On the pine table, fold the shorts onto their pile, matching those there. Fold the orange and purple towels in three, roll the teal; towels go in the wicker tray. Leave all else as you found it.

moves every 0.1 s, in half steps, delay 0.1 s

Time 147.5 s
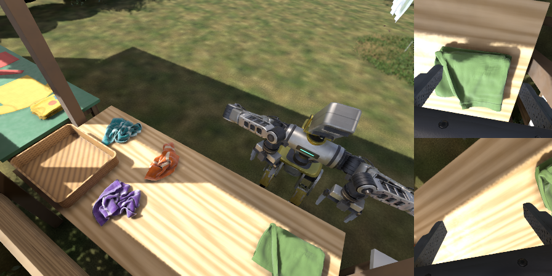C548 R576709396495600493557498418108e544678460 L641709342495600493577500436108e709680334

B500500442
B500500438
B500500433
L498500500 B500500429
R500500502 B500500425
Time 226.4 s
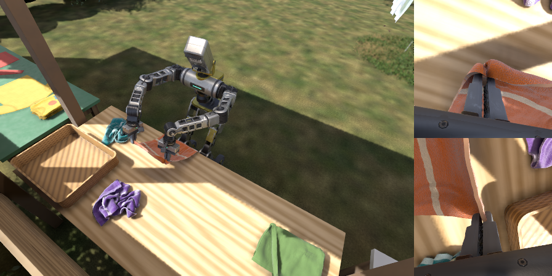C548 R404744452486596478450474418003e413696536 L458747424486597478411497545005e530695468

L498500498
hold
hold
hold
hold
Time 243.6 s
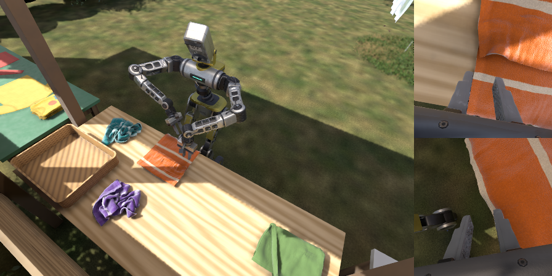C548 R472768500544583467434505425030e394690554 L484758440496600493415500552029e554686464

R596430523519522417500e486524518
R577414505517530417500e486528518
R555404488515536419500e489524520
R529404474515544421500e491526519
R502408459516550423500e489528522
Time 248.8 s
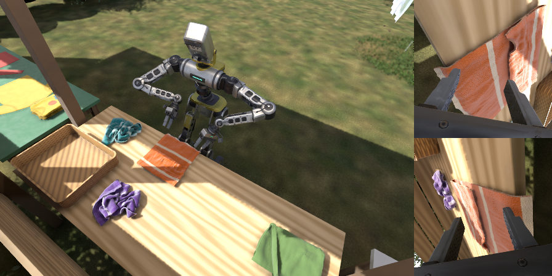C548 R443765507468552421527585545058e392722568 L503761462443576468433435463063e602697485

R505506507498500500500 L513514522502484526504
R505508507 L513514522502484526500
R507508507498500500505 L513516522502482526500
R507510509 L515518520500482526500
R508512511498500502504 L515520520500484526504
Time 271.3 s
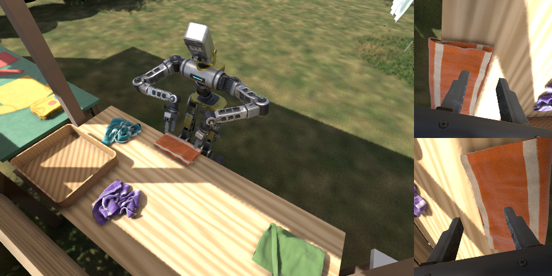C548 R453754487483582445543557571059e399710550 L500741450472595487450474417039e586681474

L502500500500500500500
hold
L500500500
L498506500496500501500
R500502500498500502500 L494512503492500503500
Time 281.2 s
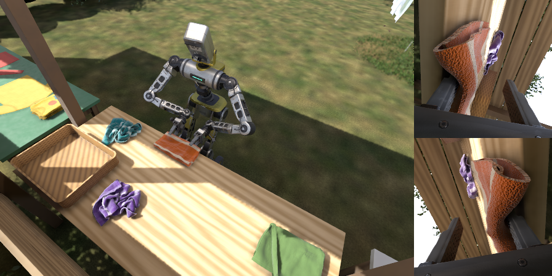C548 R452772490457521412511598518060e410740559 L488771468442520421490402482060e575729477

R497506494500500500495 L497506496e493496495
R497508494500500500495 L500508498500500500495
R498510498 L500510498
R500512500500500500495 L500512502500500500495
R502514502 L500514502
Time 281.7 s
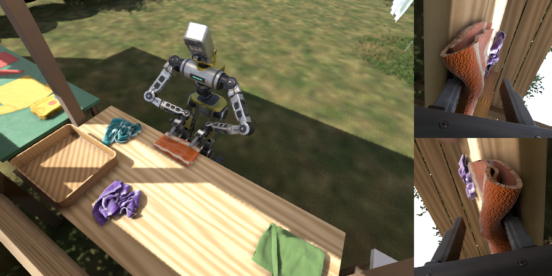C548 R451774489457521412511598518046e410741560 L488774468442520421490402482045e574729477

R503516504500500500495 L503516504500500500495
R503514504 L503514504
R503514504500500500495 L503512504500500500495
R503516504e503500495 L503514504
R500514502502500500495e501498496 L502512502502500498495
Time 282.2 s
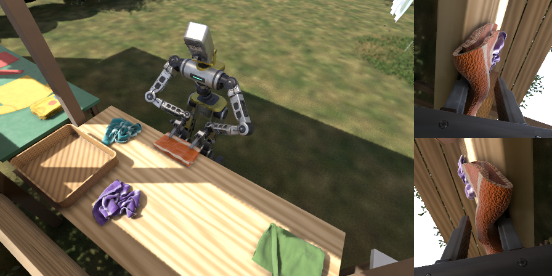C548 R452776489456519412510598516034e411742560 L488776469442519421490402483034e574730478

hold
R500508500504500497495 L500506500502500500495
hold
R500502498502500500495 L498502498502500500495
hold
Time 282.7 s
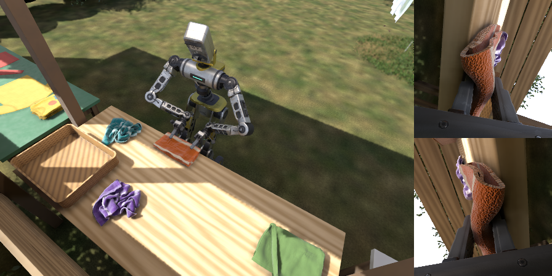C548 R452778490456521413510598518018e412742560 L489778469442520421490402482018e573731478

R500498500500500500495 L500498500500500500495
R500498500
R497492496502500498496 L500492498502500498496
R497484492505500495500 L497484492506500497500
R494472489509500495497 L492472489509500495497
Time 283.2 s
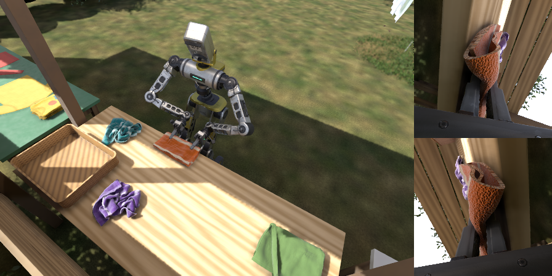C548 R452777489457522413511597519010e411742560 L488777468442522421489402481010e574731478

R492462485513500492500 L490462485513500492500
R490454483517500490500 L489454481517500490500
R487450482519500489500 L489450479519500489500
R487450480520500487497 L489450481520500487497e505448479
R487452480522500485500e480460485 L489452479524500485500
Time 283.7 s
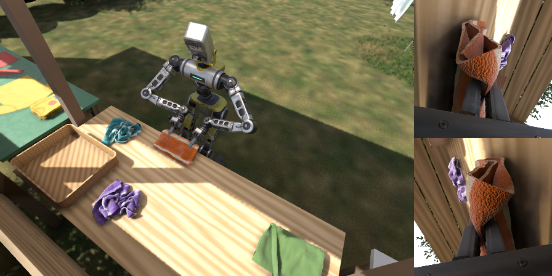C548 R449766485459538417519593533008e406735558 L486766464445537426481407468007e577722475

R487454480524500485500 L487454478526500484500
R487456478526500484500 L487456478526500484500
R487458478528500484500 L487458480528500484500
R489458481528500484500 L489458481528500484500
R492458487528500484500 L492458487528500484500
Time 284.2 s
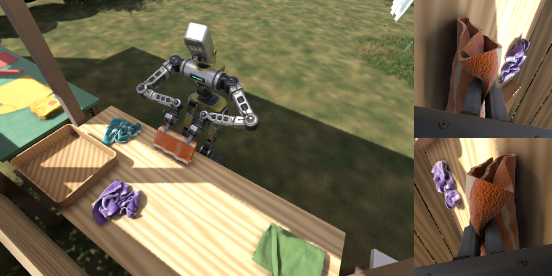C548 R446753479466561429532579553008e402725554 L482753458452561437469421448007e576708470

R495458495528500482500 L497460494528500482500
R500458500528500482500 L500460500528500482500
R505460503526500484500 L503460506528500484500
R505460505526500484500e504484485 L505460507528500484500e487458496
R505460507528500484500e505466479 L505460507528500484500
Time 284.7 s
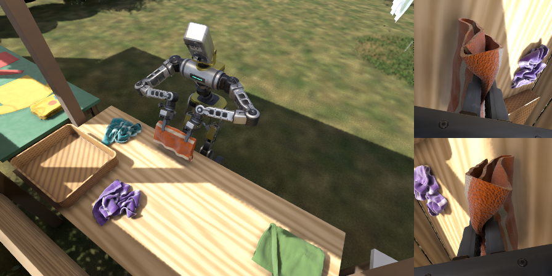C548 R445741479478583448543556571008e402716549 L482741458463582457457444429007e573694467

R505460509528500484500e501452480 L505460509528500482500
R505456509528500484500e500446482 L506460511528500482500
R508456513526500484500e502444484 L508456513528500484500
R512454516524500485500e500444488 L511454519524500487500
R515452524520500487500e503446490 L515452524520500487500
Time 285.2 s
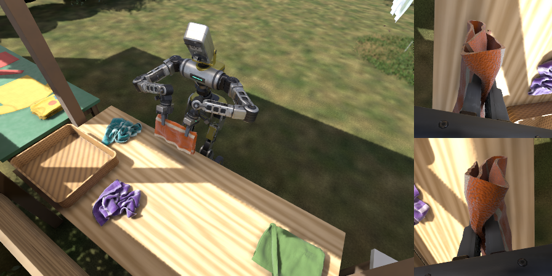C548 R447731481490594467549533581008e402705545 L484730460475594476451467419007e569687466

R519454532519500489500e501448494 L519456532519500489500
R518462530515500492500e498456498 L516462530515500492500
R513472522511502492500e500466500 L513472522511500492500e498490500
R508486513507502495500e500482500 L508484513507500495500e496492501
R503496506
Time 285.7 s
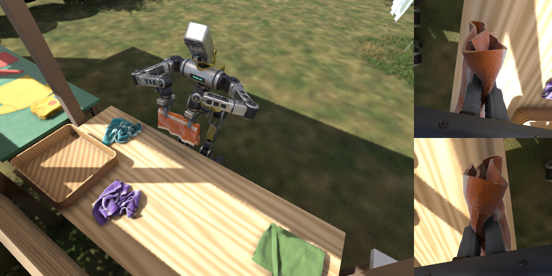C548 R451720488498598481552518584008e402692544 L488720467483598490449482416007e567682467

hold
R500500500
hold
hold
hold
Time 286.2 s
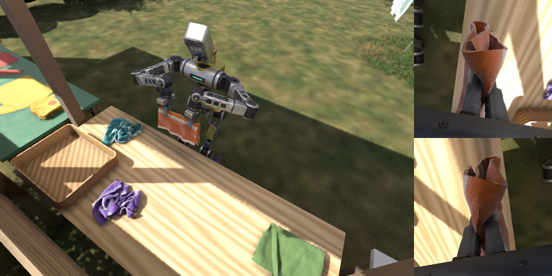C548 R451720488498598481552517584008e402692544 L488720467483598490449482416007e567682467

B500500498
B500500493
B500500486
B500500478
B500500470
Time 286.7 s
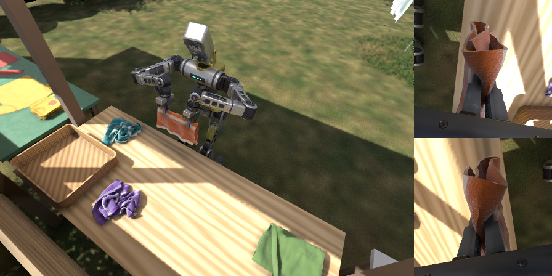C548 R449720490498598481554517582008e401692546 L485720468483598490446482417007e565682466

R498500500 B500500463
L498500502 B500500456
B500500449
R500500502 B500500443
B500500438
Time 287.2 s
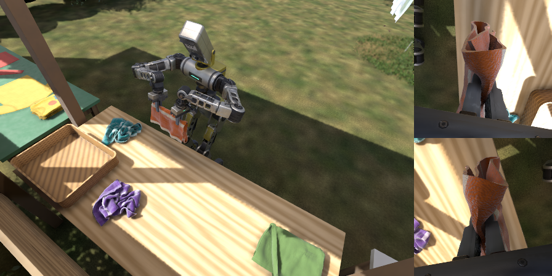C548 R434720502494598482568517572008e397692567 L465720474481598494432483428007e543682457

B500500433
B500500428
L498500500500502500500 B500500424
B500500421
R498500502 B500500419
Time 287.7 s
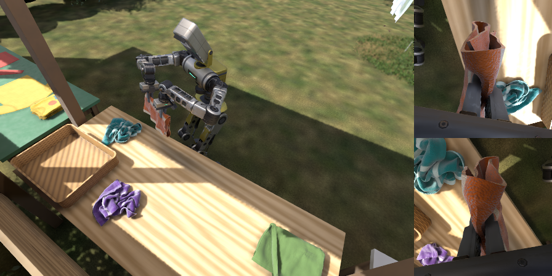C548 R416720525490598484584517551008e398692597 L439720490481598499415483449007e509682452

B500500417
B500500415
B500500415
B500500415
B500500417
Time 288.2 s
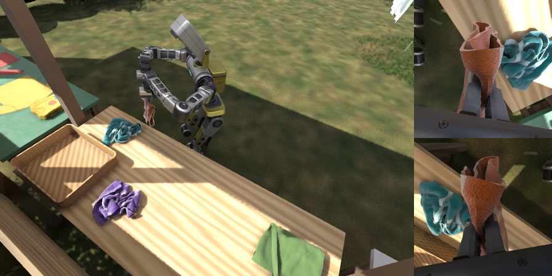C548 R404720557485598488596517522008e410692631 L415720516481598505404483478007e470682459

B500500418
B500500421
B500500424
B500500428
R500498498 B500500432
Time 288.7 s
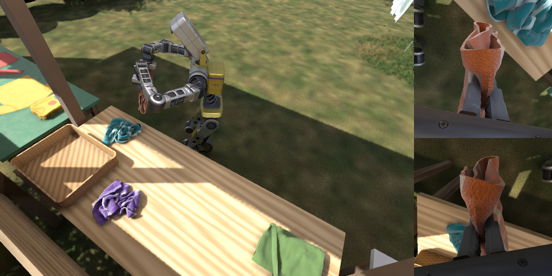C548 R403720588483598493598517493008e429692658 L401720546483598510402483507007e437682475

B500500437
B500500442
B500500448
L502498498 B500500455
B500500462
